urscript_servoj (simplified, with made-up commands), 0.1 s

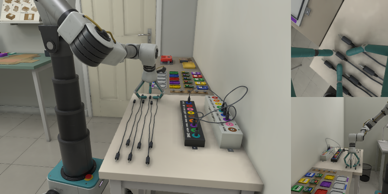R joints 47 12 -96 97 50 -62 168, 371 197 -9, -6 35 -93, 17 -92 -36, 37, tips 0 -24 168, 21 13 167, -22 13 167. Torso joints 513. Base. Camera 611 -817 426, -24 90 -38, 97 25 0
servoj([0.8186, 0.2149, -1.6734, 1.6917, 0.8667, -1.0745, 2.9395])
rq_move(201)
set_thumb([0.000, -0.024, 0.168])
set_index([0.021, 0.013, 0.167])
set_middle([-0.022, 0.013, 0.167])
set_torso([0.513])
set_base([0.000, 0.000, 0.0000])

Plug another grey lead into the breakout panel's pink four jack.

servoj([0.7758, 0.2104, -1.6415, 1.6704, 0.8337, -1.0840, 2.9325])
rq_move(215)
set_thumb([0.000, -0.019, 0.168])
set_index([0.017, 0.010, 0.167])
set_middle([-0.018, 0.010, 0.167])
set_base([0.000, 0.000, 0.0001])
